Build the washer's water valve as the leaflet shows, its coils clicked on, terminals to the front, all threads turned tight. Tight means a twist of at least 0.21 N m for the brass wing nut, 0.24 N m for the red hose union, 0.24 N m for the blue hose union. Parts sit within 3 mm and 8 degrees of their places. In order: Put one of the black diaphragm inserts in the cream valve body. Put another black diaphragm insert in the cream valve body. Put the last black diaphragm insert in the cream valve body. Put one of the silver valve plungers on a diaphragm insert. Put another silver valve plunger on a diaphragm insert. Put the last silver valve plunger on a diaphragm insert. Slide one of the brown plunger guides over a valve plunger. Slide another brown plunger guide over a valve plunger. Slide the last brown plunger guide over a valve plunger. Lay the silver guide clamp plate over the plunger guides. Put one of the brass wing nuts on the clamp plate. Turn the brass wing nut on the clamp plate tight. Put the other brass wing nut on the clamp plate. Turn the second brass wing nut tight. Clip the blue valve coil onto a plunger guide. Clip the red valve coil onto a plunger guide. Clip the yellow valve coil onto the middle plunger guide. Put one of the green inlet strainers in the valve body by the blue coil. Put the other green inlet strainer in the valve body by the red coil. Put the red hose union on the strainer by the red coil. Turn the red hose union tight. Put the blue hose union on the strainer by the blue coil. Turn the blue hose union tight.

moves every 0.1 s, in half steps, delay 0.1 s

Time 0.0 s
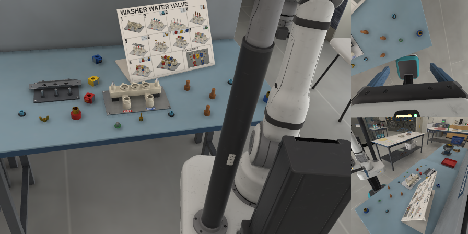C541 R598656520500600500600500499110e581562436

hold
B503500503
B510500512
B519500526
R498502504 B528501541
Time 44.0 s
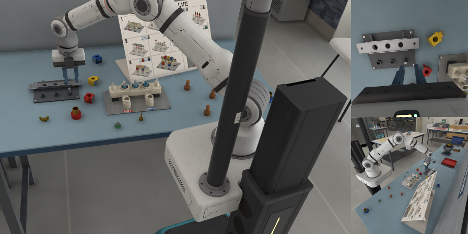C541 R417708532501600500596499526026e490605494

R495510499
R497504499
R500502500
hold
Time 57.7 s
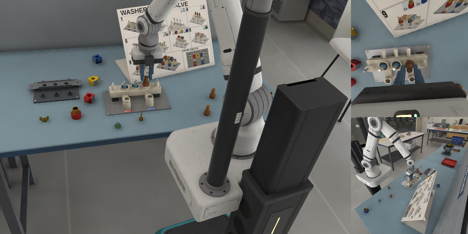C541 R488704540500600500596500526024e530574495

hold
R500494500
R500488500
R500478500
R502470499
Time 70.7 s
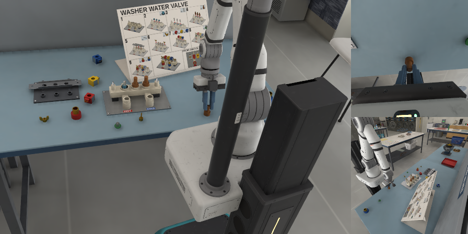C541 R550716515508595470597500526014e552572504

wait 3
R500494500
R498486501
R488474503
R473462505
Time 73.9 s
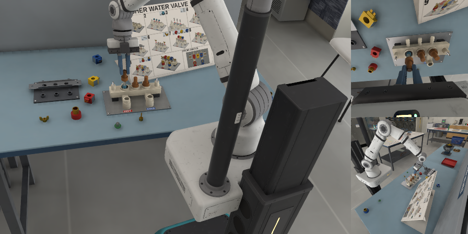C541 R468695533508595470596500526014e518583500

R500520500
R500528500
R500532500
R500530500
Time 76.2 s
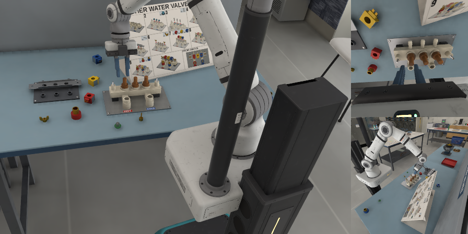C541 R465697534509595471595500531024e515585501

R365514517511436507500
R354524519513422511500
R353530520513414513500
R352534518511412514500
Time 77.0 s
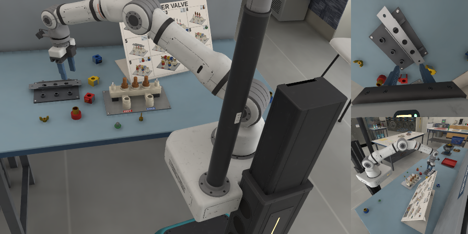C541 R407707541509600498513500599054e481627499

R452528506499442514500
R479520504499460510500
R492512502500478504500
hold
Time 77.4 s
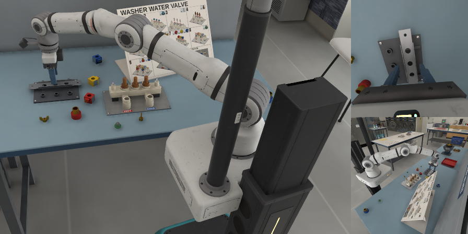C541 R399713542501600500476501597054e479634500

hold
R500500500
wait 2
R502510499
R503520501499498503500
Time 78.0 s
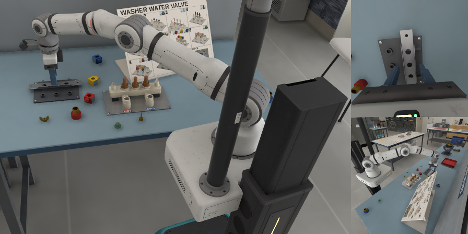C541 R398713542501600500474500597054e479635500

R503528501
R501526502
R500522500
R500514500
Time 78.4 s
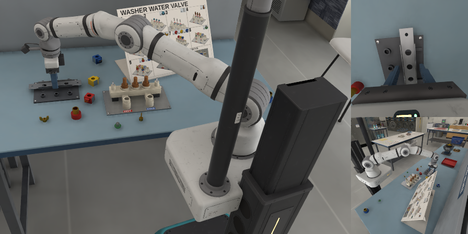C541 R399718542499600500473500596054e479635500

hold
hold
hold
R500500500500500500460
R500500500500500500460
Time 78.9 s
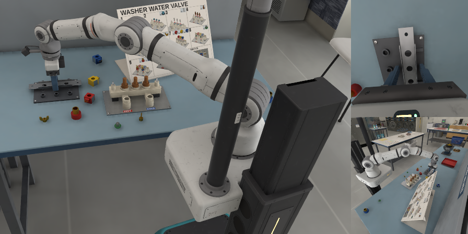C541 R399720542499600500473500596054e479636501

R500500500500500500460
R500498500500500500460
R502498499500500500461
hold
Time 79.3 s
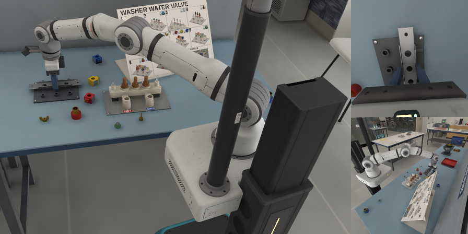C541 R399720542499600500473500596036e479636501

hold
hold
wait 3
R500484500
R503468501
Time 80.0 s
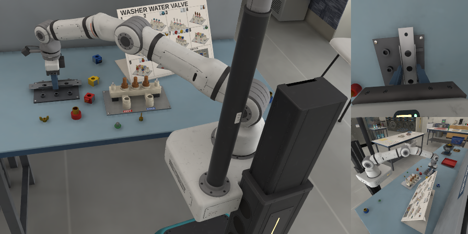C541 R399719542499600500473500596036e479636500

R521452499
R547446497
R584440496
R615438493
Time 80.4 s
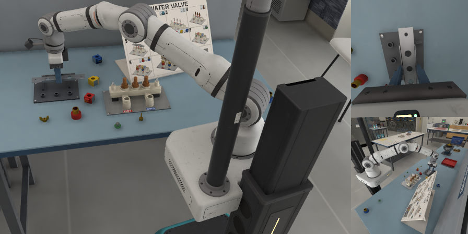C541 R408709542499600500473500596036e485618499

R633444491
R639450490501500497500
R642458491
R643464492
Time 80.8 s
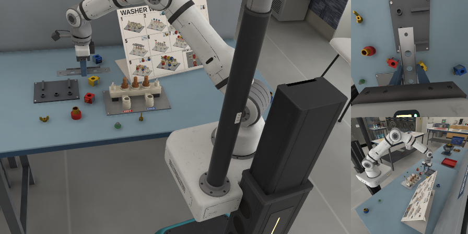C541 R432700540499600500473499596036e498597497

R645470491
R642476491
R636488492
R622502493
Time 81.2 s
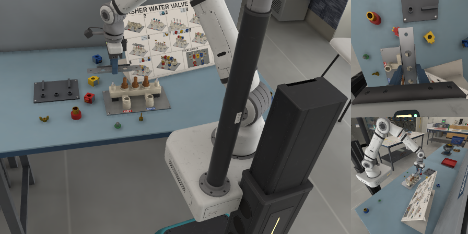C541 R461694538499600500473500596036e517579493

R590516494
R555522497
R525520499
R507514500
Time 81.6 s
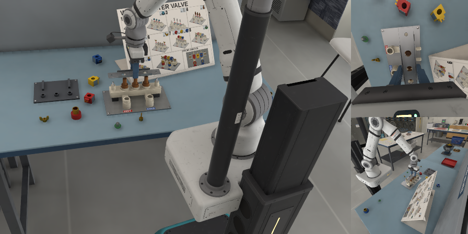C541 R477697537500600500473500596036e527574491

R502508499
hold
hold
hold
hold
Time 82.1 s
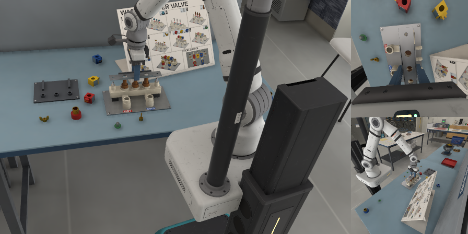C541 R478699537500600500473500596036e527574492

R499500503
R499504503
R498508501
R500512500
R500514500
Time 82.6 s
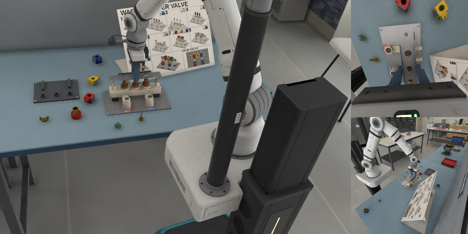C541 R478700537500600500473500596036e526575493

R500518500
R500520500
R500520500
R500520500
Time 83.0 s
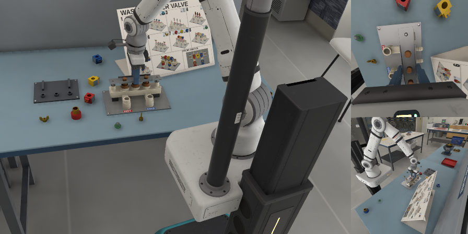C541 R478704538500600500473500596036e524576494

R502518499
R500512500
R500506500
hold
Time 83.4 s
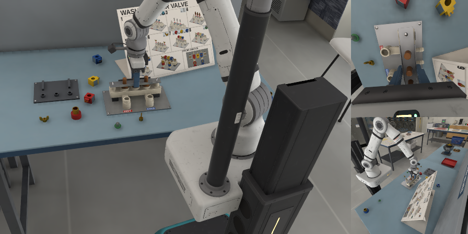C541 R478707538500600500473500596036e522578496

hold
hold
R500500500500500500510
hold
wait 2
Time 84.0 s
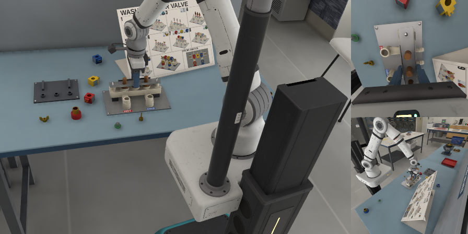C541 R478708538500600500473500596039e522578496

hold
hold
R502494499
R502484499
R500468500
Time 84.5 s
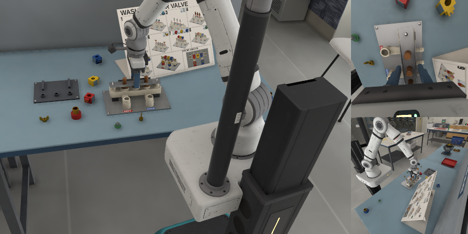C541 R478707537500600500473500596046e523578496

R500454500
R491450494
R474458485
R446472470500500500486
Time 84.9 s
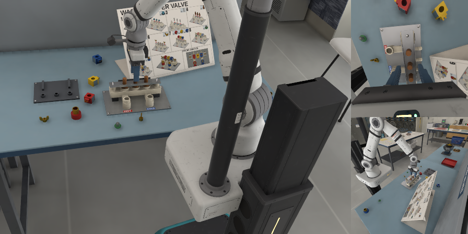C541 R477698537500600500473500596046e526574492

R416488451
R393498436500498500500
R383506431
R382512429498498501500
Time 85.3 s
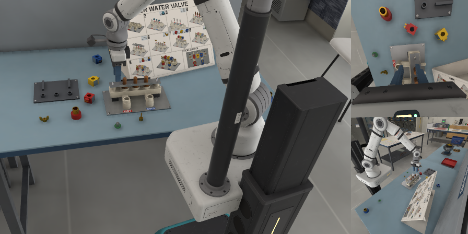C541 R459696526500600500473500596032e520576487

R380516430498498501500
R380522430
R380526430500498500500
R383530431498496501500
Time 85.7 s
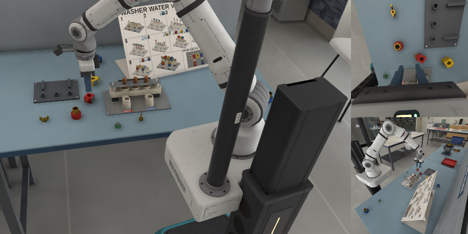C541 R431700510501600500471500596032e501587482

R384534433
R390538436499498503500
R398542440501498502500
R420542453
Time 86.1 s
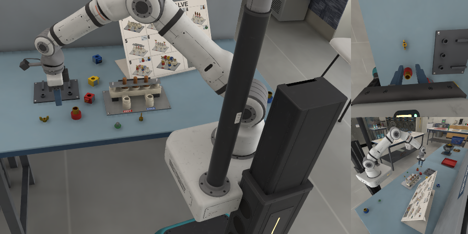C541 R411706498500600500470500595032e490598477

R449536470
R474526488499498503500
R490518495
R496510498
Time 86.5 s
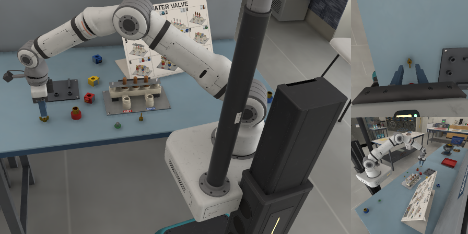C541 R401713493500600500469500595032e481609474

hold
R500502500
hold
hold
